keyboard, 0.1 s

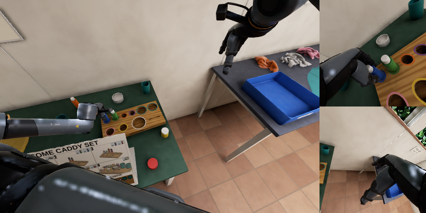R 220 236 382, 0 100 0, 28 0 96, 96, tips 17 -13 122, 29 106 123, 6 107 125, -18 107 121. L -342 646 433, 1 100 0, 37 0 -93, 25, tips 16 -25 123, 25 -66 125, 6 -67 124, -14 -43 56. Base. Head 16 52. Camera 733, 0 79 62, 100 0 0

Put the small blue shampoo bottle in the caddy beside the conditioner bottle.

L> f2 x15
